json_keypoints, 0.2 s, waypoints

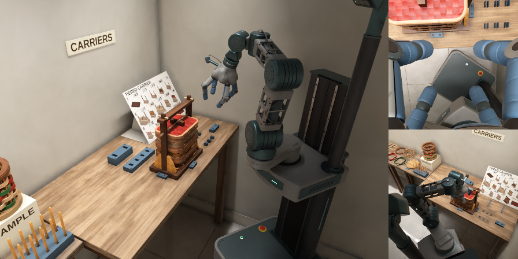R 272 -226 1149, 17 -27 -95, -96 18 -22, 74, tips 0 -47 158, 47 0 157, 0 47 157, -47 0 157. Base. Camera 899 775 1646, -41 -77 -49, -89 45 2
{"arm": {"points": [252.2, -194.4, 1262.9, 317.3, -234.6, 1159.2, 226.7, -218.1, 1138.8], "thumb": [0.0, -46.8, 157.6], "index": [47.1, 0.0, 157.3], "middle": [0.0, 46.5, 157.5], "ring": [-47.2, 0.0, 157.4]}, "base": [0.0, 0.0, 0.000]}

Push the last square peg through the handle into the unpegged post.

{"done": true}
